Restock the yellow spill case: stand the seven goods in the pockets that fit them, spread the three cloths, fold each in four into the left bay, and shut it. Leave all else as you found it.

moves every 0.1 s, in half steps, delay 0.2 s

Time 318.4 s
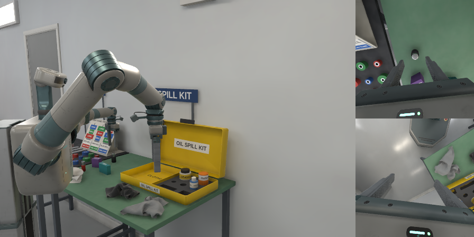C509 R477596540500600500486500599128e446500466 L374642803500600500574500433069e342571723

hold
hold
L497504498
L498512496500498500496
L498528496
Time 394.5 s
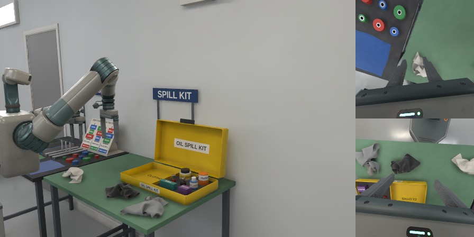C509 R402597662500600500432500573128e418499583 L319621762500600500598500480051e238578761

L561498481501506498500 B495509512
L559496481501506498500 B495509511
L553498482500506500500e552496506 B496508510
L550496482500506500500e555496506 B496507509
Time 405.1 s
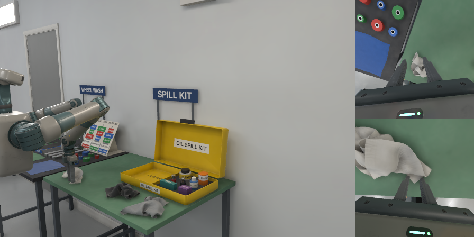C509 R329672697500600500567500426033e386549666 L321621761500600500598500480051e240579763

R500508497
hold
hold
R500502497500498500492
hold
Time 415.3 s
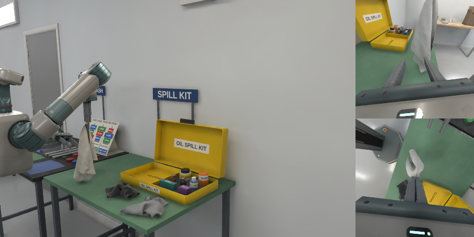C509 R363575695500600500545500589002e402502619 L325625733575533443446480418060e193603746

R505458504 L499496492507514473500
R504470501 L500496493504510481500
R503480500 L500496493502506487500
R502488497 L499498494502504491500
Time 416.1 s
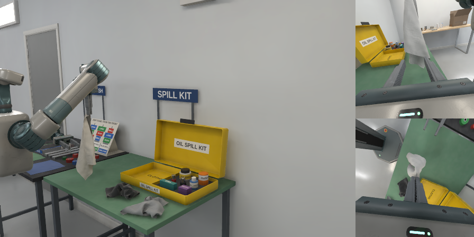C509 R364564696500600500545500589002e399500618 L325624731573517434433500426060e196613744

hold
hold
hold
hold
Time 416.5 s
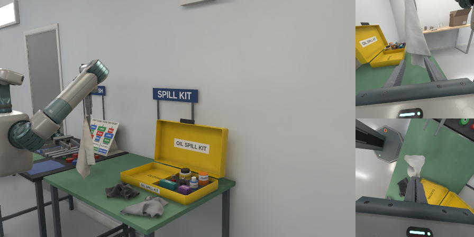C509 R364564696500600500545500589002e399500618 L325624731573517434433500426060e197613744

hold
hold
hold
hold
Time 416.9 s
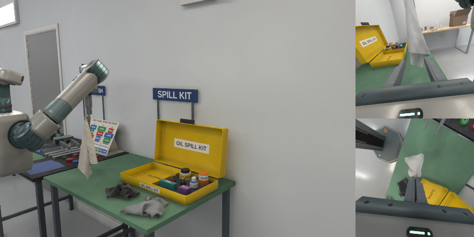C509 R364564696500600500545500589002e399500618 L325624731573517434433500426060e197613744

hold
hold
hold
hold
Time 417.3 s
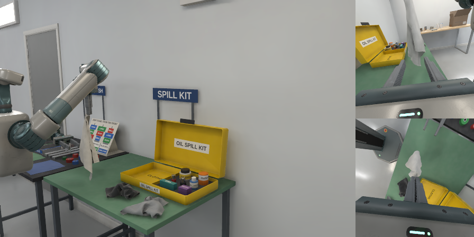C509 R364564696500600500545500589002e399500618 L325624731573517434433500426060e197613744

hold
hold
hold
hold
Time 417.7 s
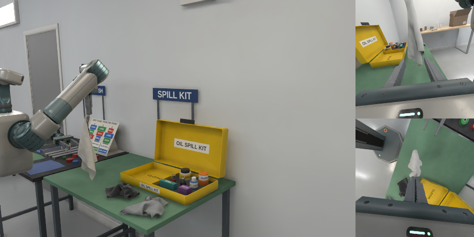C509 R364564696500600500545500589002e399500618 L325624731573517434433500426060e197613744

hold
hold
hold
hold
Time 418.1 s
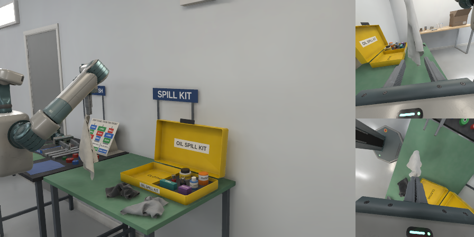C509 R364564696500600500545500589002e399500618 L325624731573517434433500426060e197613744

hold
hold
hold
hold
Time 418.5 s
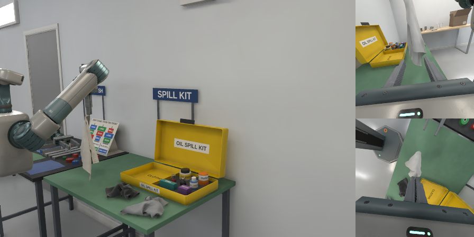C509 R364564696500600500545500589002e399500618 L325624731573517434433500426060e197613744

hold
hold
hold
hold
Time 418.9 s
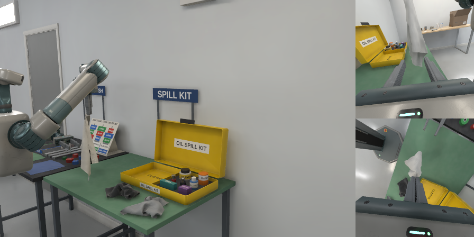C509 R364564696500600500545500589002e399500618 L325624731573517434433500426060e197613744

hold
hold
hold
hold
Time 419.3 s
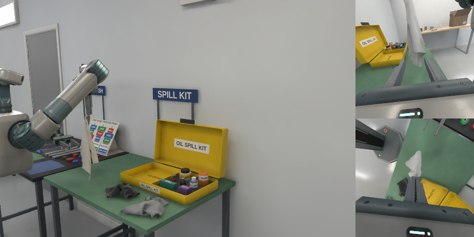C509 R364564696500600500545500589002e399500618 L325624731573517434433500426060e197613744

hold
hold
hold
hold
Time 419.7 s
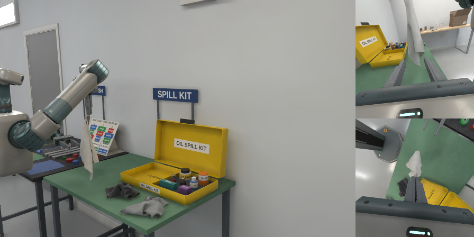C509 R364564696500600500545500589002e399500618 L325624731573517434433500426060e197613744

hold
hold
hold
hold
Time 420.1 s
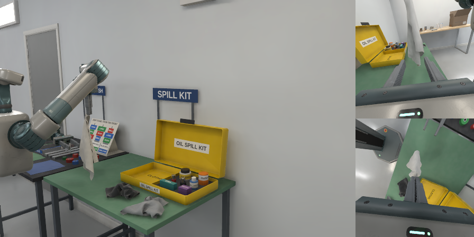C509 R364564696500600500545500589002e399500618 L325624731573517434433500426060e197613744

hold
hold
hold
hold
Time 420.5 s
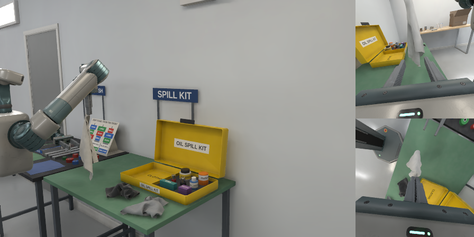C509 R364564696500600500545500589002e399500618 L325624731573517434433500426060e197613744

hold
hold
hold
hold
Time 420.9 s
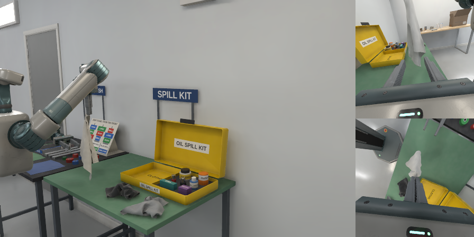C509 R364564696500600500545500589002e399500618 L325624731573517434433500426060e197613744

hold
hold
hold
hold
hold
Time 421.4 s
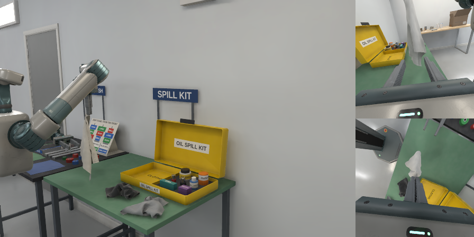C509 R364564696500600500545500589002e399500618 L325624731573517434433500426060e197613744

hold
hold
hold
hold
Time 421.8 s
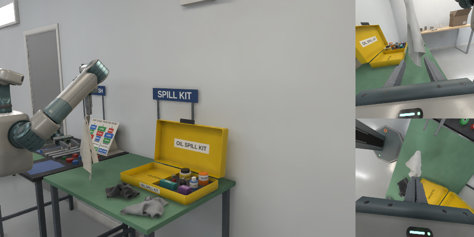C509 R364564696500600500545500589002e399500618 L325624731573517434433500426060e197613744

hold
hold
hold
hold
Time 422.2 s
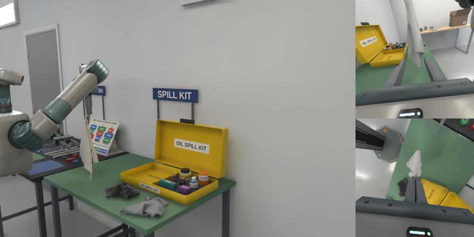C509 R364564696500600500545500589002e399500618 L325624731573517434433500426060e197613744

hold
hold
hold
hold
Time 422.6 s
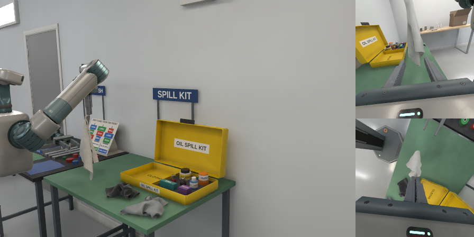C509 R364564696500600500545500589002e399500618 L325624731573517434433500426060e197613744

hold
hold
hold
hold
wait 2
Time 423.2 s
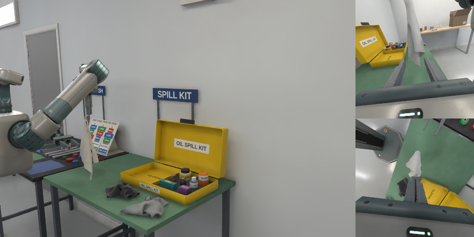C509 R364564696500600500545500589002e399500618 L325624731573517434433500426060e197613744

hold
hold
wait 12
R501504496e499500502 L507500490503500502500
R501512496e500502503 L513504482505500506500
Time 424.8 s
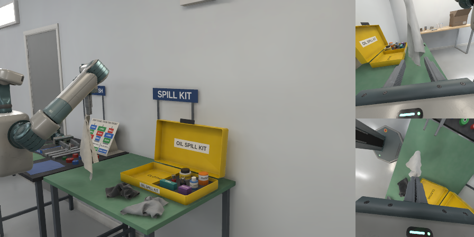C509 R364564696500600500545500589002e399500618 L325624731573517434433500426060e197613744

R501526496e504508505 L525512466509500512500
R501540496e508516509 L534518453514500515500
R500548497e513520509 L543524442516500519500
R500550497e513520512 L544524440517500520500
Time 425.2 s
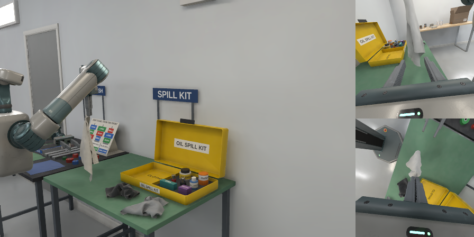C509 R364567696500600500545500589002e399500618 L327626728573522435433500426060e198613745

R500542497e512516511 L536520452515500516500
R500530497 L525512466512500511500
L513506479
L506502489
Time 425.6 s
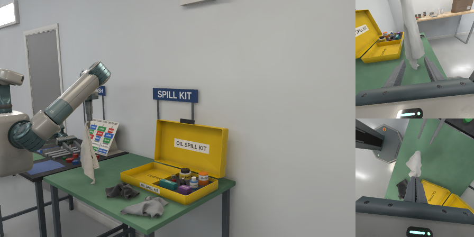C509 R364575696500600500545500589002e401502619 L334630720570535437433500426060e203611748

L502498494502500501500
hold
R501500496
hold
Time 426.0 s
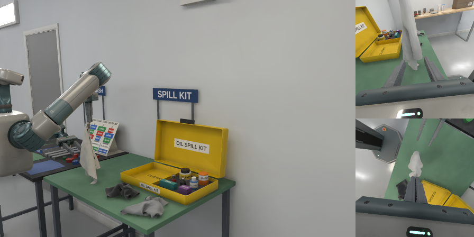C509 R364576696500600500545500589002e402503620 L335630718569537438433500426060e205611749

hold
hold
hold
hold
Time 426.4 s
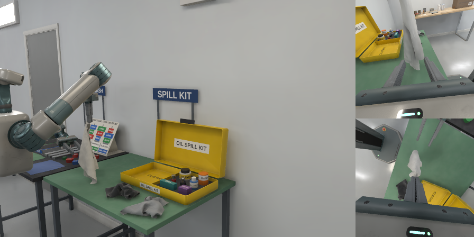C509 R364576696500600500545500589002e402503620 L335630718569537438433500426060e205611749

hold
hold
hold
L498500496
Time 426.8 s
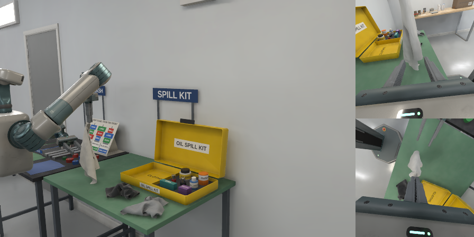C509 R364576696500600500545500589002e402503620 L335630718569537438433500426060e205611749

hold
hold
hold
hold
hold
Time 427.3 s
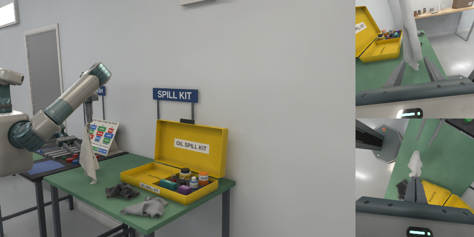C509 R364576696500600500545500589002e402503620 L335631718569537438433500426060e204611749

hold
L502500491
L503502485
L510508473
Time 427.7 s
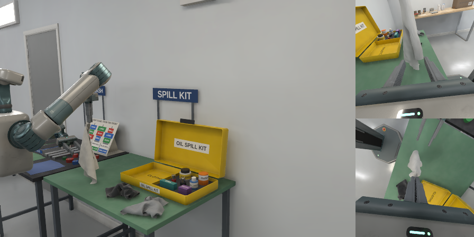C509 R364576696500600500545500589002e402503620 L335631718569537438433500426060e204611749

L514514463
L519516457
L522516457
L522514459
